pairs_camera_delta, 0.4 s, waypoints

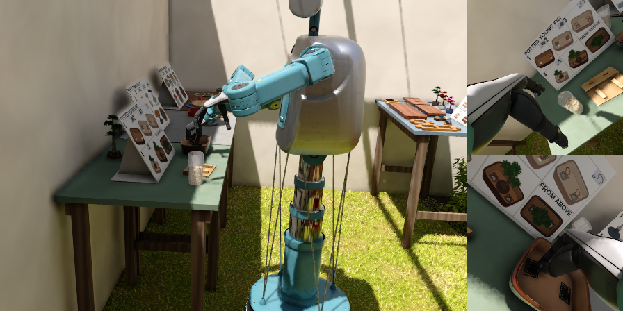R -189 -51 2233, -4 95 30, -99 -7 10, 0, tips 13 40 124, 17 47 124, 7 44 71. L -77 -111 1793, -4 95 30, 100 5 -4, 96, tips 15 12 123, 21 -106 124, 4 -106 125. Base. Camera 678, 4 -95 -30

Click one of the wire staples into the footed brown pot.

R: position x=+1 y=-4 z=-1 rotation rx=+0.0 ry=+0.0 rz=-0.1 grip=+3 thumb thumb_x=+2 thumb_y=-7 thumb_z=+0 index index_x=-2 index_y=+13 index_z=+1 middle middle_x=+0 middle_y=+0 middle_z=+2 | L: position x=+0 y=+0 z=+0 | base forward=+0 left=+0 turn_left=+0.0
